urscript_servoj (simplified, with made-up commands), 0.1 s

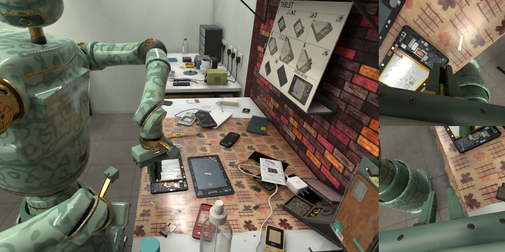R joints 3 61 1 127 124 -91 -33, 358 -242 62, -1 68 -73, 100 1 -1, 20. L joints 114 -10 -114 84 125 -78 61, 436 -106 63, 1 0 -100, -77 -64 -1, 10. Torso joints 223. Base. Camera 561 -659 553, -3 87 -48, 100 5 1
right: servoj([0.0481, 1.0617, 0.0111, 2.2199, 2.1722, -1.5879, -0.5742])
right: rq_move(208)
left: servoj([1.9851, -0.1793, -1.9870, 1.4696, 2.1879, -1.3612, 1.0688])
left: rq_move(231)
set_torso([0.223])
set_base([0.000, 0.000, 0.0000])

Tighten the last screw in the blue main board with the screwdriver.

right: servoj([0.0505, 1.0599, 0.0071, 2.2178, 2.1701, -1.5884, -0.5742])
left: servoj([2.0636, -0.2218, -2.0698, 1.4798, 2.2509, -1.2522, 1.5170])
left: rq_move(255)
set_base([0.000, 0.000, -0.0002])
